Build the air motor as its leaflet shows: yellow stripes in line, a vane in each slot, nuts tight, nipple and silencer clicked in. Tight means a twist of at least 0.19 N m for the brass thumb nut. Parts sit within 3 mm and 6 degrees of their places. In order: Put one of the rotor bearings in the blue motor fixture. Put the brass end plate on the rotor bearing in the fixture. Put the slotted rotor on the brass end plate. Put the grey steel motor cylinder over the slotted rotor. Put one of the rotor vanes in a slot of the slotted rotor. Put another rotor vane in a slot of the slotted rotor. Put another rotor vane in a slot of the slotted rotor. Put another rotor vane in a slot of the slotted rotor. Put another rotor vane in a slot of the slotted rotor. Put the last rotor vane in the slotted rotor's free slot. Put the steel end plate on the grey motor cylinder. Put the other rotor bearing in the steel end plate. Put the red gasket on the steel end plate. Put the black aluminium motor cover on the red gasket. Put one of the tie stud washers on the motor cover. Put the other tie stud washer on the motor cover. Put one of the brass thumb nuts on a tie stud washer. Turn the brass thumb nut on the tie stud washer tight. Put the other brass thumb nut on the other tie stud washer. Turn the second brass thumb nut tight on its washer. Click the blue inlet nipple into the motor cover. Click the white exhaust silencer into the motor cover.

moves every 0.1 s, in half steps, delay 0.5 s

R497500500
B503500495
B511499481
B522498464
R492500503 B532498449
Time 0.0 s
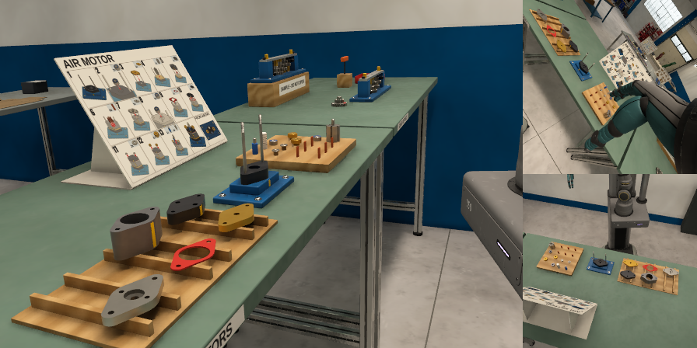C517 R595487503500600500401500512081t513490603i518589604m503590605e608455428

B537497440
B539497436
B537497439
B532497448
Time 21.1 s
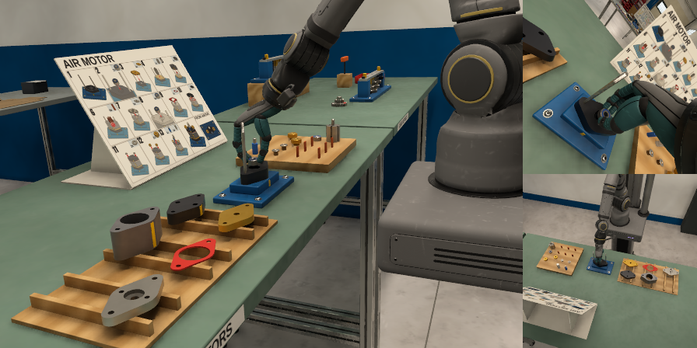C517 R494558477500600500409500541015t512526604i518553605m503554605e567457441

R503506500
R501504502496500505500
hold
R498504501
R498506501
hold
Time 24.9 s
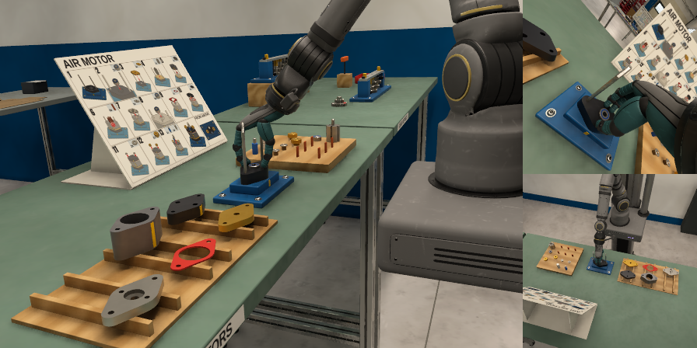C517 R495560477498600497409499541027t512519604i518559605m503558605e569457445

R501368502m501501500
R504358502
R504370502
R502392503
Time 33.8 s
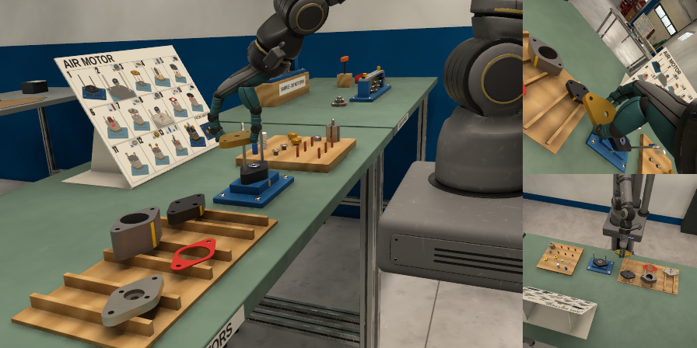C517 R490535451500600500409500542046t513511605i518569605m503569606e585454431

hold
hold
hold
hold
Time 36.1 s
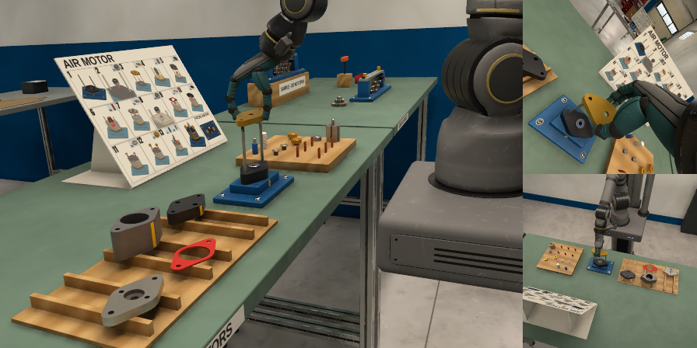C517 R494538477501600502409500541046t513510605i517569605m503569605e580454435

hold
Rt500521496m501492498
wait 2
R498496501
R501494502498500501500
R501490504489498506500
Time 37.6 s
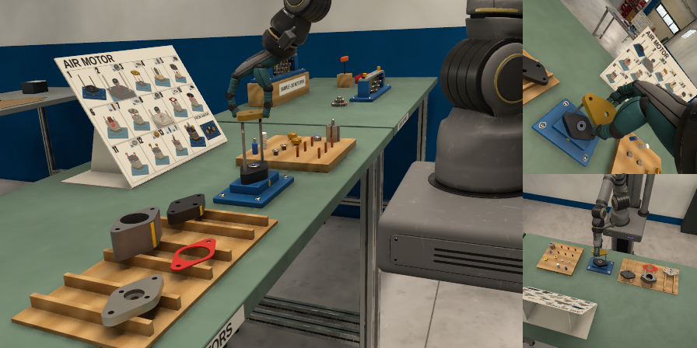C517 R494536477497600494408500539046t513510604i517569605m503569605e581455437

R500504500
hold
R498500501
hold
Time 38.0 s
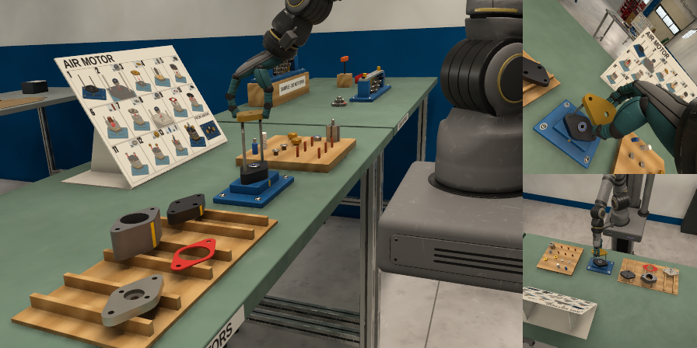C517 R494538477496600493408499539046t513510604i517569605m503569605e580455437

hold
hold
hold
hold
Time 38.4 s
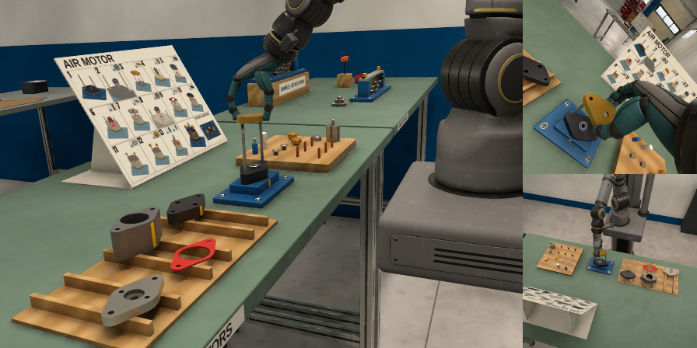C517 R494538477496600493408499539046t513510604i517569605m503569605e580455437

hold
R500526500
R500554500
R500580500
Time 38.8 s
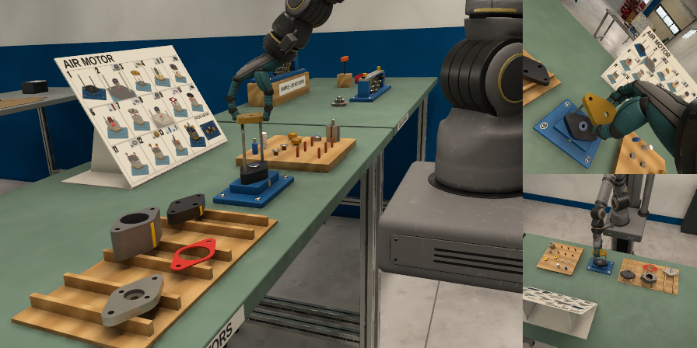C517 R494538477496600493408499539046t513510604i517569605m503569605e580455437

R500588503
R500586503
R501576504
R501560504
R501542504
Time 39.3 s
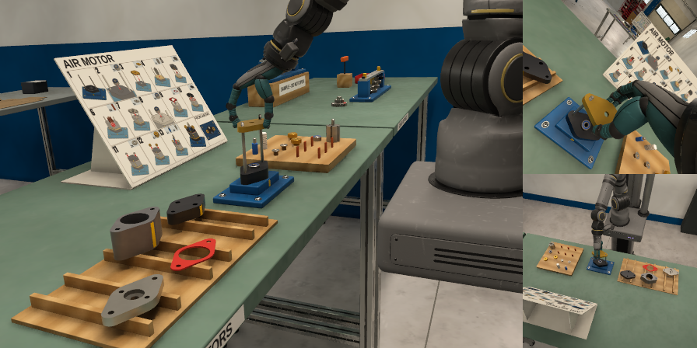C517 R494547477497600492408500539046t512511604i517569605m503570605e574455435

hold
hold
hold
hold
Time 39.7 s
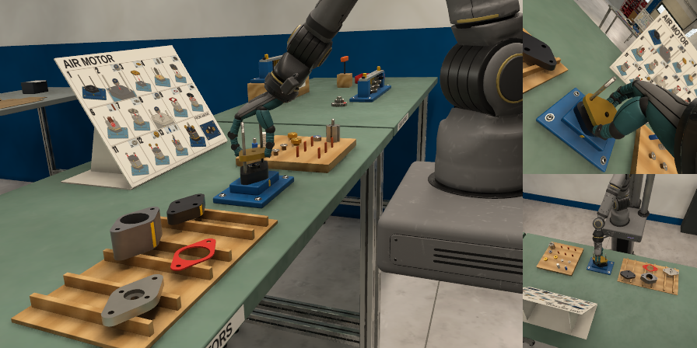C517 R494559477497600493408500539046t513510604i517569605m504569605e560458431

hold
Rt500511499i500493500m500496500
Rt500499500i500499500m500499500
R500498500i500501500m500501500
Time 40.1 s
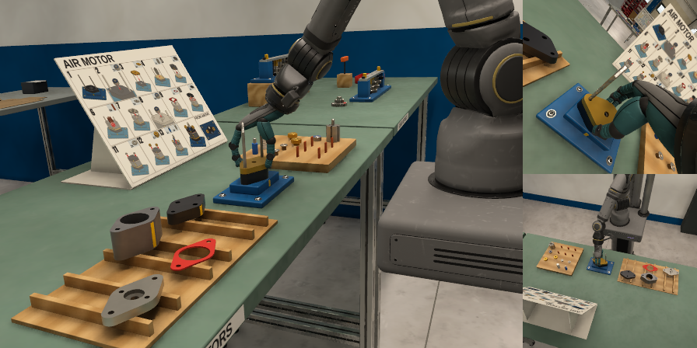C517 R494561477496600493408499539046t513510604i517569605m504569605e557459431

R500492500t500499500i500502500m500502500
R500468500t500499500i500502500m500503500
R500438500t500498500i500503500m500503500
R500416500t500493500i500506500m500506500
R501410502t500494500i500504500m500504500
R500408503499500498500t500496500m500502500
R500396503499500498500t500499500
R499378506
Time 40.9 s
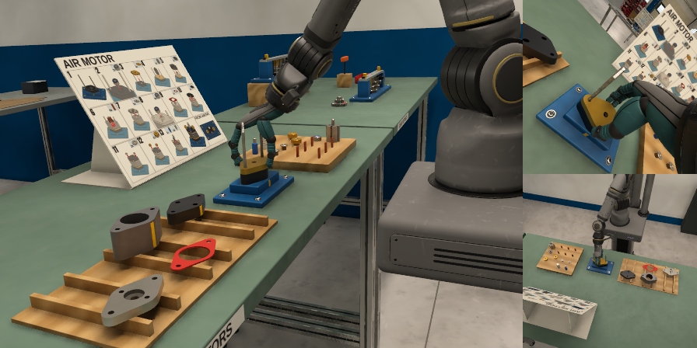C517 R494556477496600493408499539052t513507605i518572606m503572605e561457432

R503376508502502499500
R503390508
R502424506
hold
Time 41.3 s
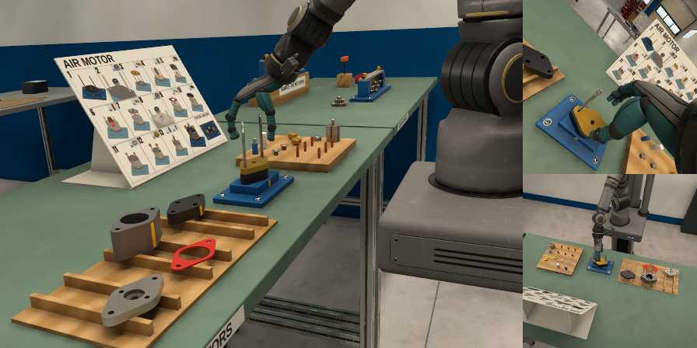C517 R494543476496600492408500538061t513502605i518576606m503576605e577455436

hold
R500496500500500500500
hold
hold
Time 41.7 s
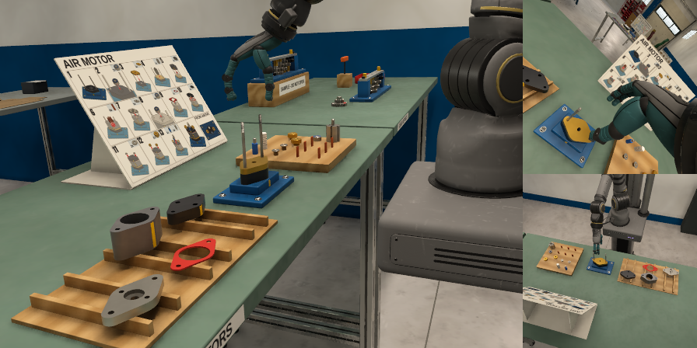C517 R494524477496600493408500539061t513502605i518576606m503576605e587455438

hold
hold
R500498507502502499500
R502496519503504500500
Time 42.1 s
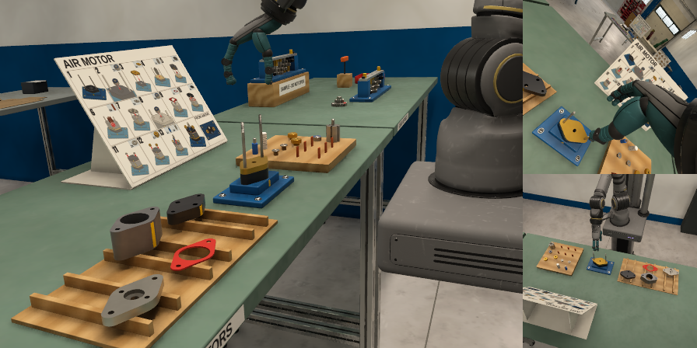C517 R494521477497600493408500539061t513502605i518576606m503576605e588455438

R505490534504508499500e488498491
R508486551506510498500e482496486
R515482566510514497500e475496484
R518482581512516496500e469496486
R525482594512520496500e463498488
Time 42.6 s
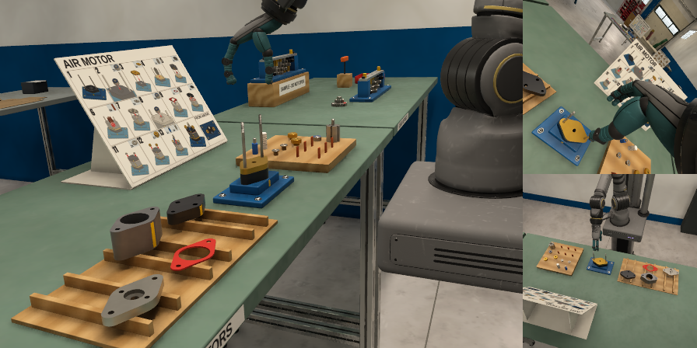C517 R494521478497600494408499540061t513502605i518576606m503576605e588455438

R532484606511522494500e458498494
R542486616510524493500e454500502
R549490623508524491500
R557496627507526492500
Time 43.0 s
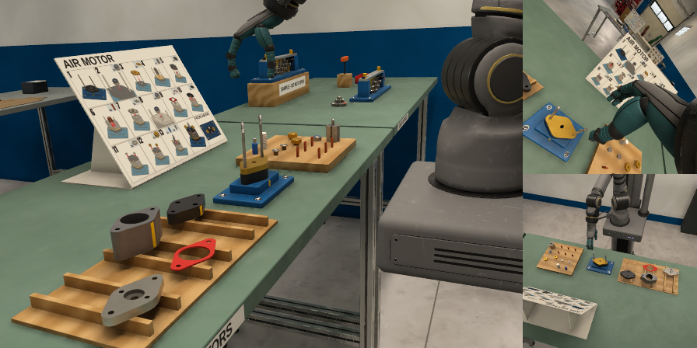C517 R496519488497600498411498546061t513502605i518576606m503576605e585455435

R566502628504526492500
R575506626502524493500e466510545
R583510625499524496500e478512554
R591514622497524500500e491514562
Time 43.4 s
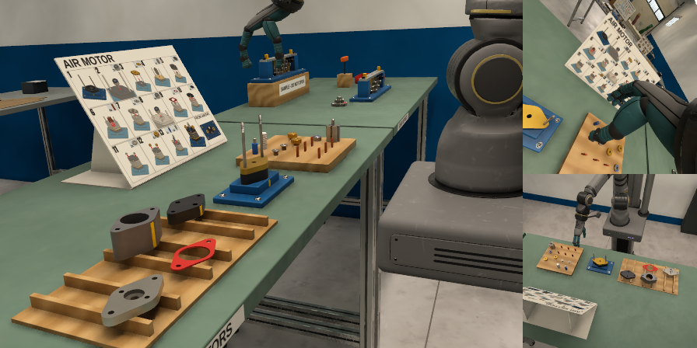C517 R502516505501600504418499557061t513502605i518576606m503576605e577454435

R597518617497524502500e500516563
R598518604496522505500e507516560
R594516589496520505500e515516554
R589514576498518507500e519516548
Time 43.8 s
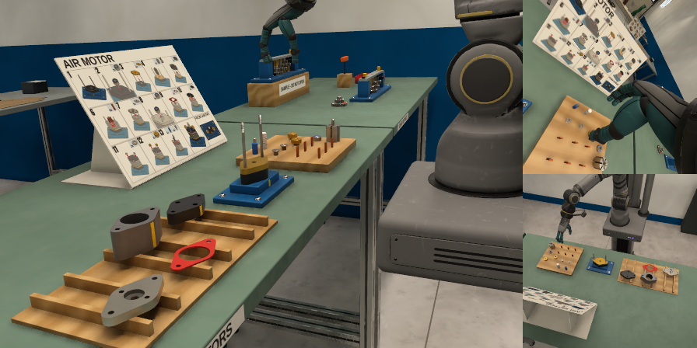C517 R515517528506600504427501568061t513502605i518576606m503576605e571456441

R580512563498514507500e520514540
R567508550499512506500e520512533
R550506537499510506500
R532504523
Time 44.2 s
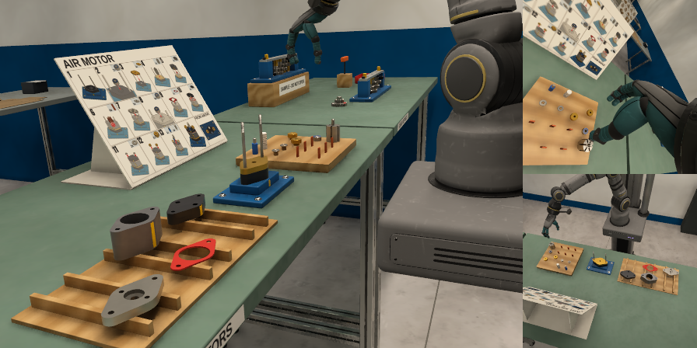C517 R530520544504600501436502577061t513502605i518576606m503576605e571459451

hold
R506500505
hold
hold
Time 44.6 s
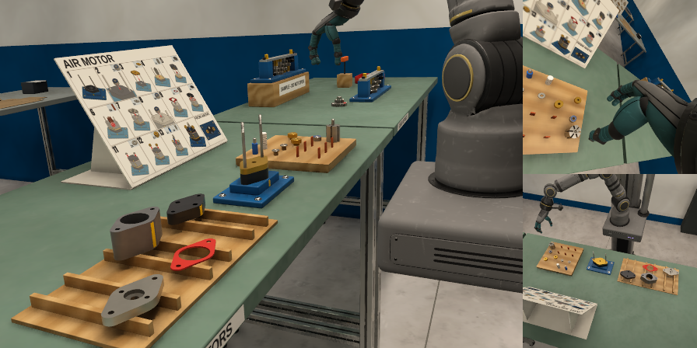C517 R541521552501600500441500581061t513502605i518576606m503576605e574461457

hold
R499532498t500502500i500498500m500497500
R497570500t500505500i500496500m500495500
R497614500m500495500
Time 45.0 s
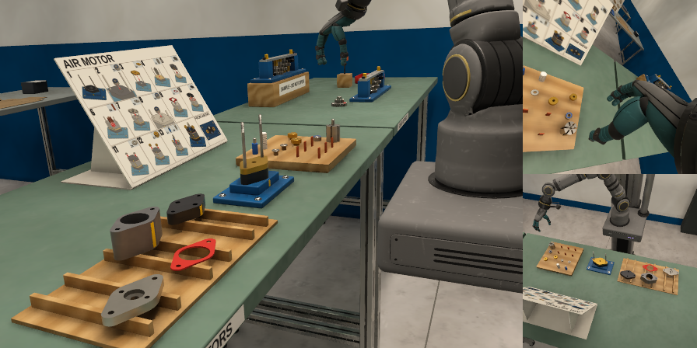C517 R542522553500600500442500581061t513502605i518576606m503576605e575461458

R497638500t500504500i500496500m500495500
R499634498t500504500i500496500
R499610498i500499500m500499500
R499570498t500510499i500495499m500497499
Rt500501500i500499500m500499500
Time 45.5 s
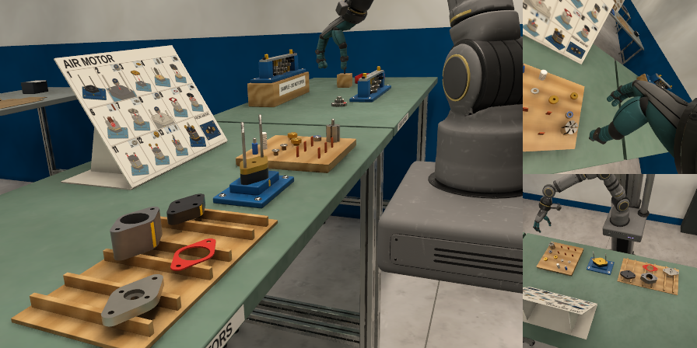C517 R542528553500600500442500581056t513505605i518573606m503573605e574462460

Rt500508500i500494500m500497500
Rt500497500i500501500m500501500
Rm500501500
hold
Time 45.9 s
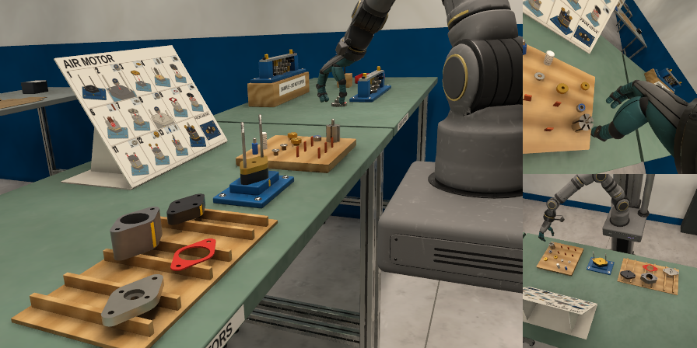C517 R542548553500600500442500581048t513509605i518570606m503569605e575466466

hold
hold
hold
hold
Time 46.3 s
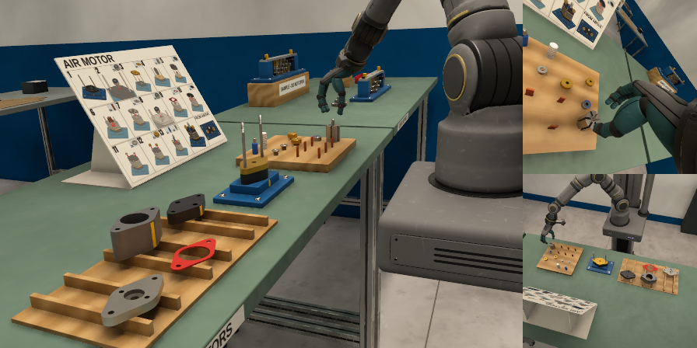C517 R542551553500600500442500581043t513512604i518567605m503568605e575466467

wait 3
R499522498
R499544498
R499560498
R500560500
R500544500
hold
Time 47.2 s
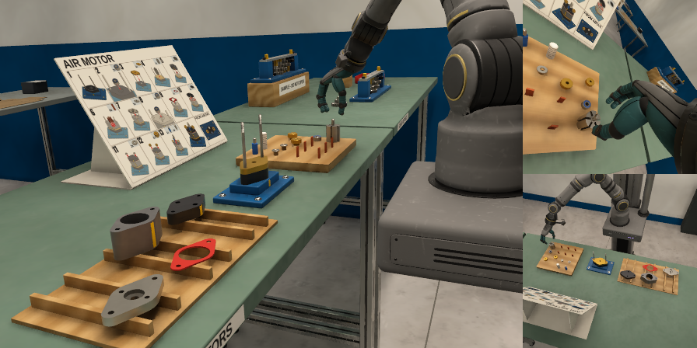C517 R542551553500600500442500581046t513510604i518568605m503569605e575466467

hold
R499502498
hold
hold
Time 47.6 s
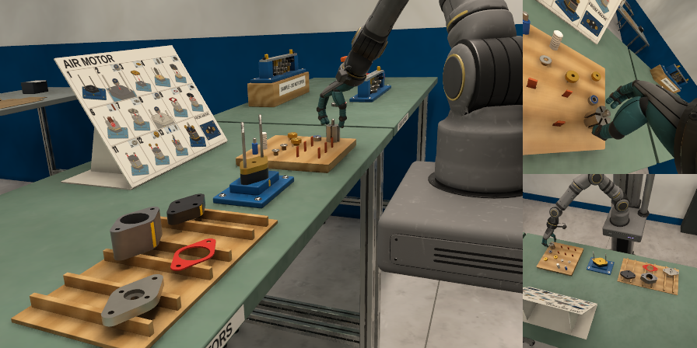C517 R542561553500600500442500581046t513510604i518568605m503569605e576469471

Rt500506500i500494500m500495500
Rt500512500i500489500m500489500
Rt500512500i500488500m500488500
Rt500505500i500495500m500495500
Rt500504499m500501499
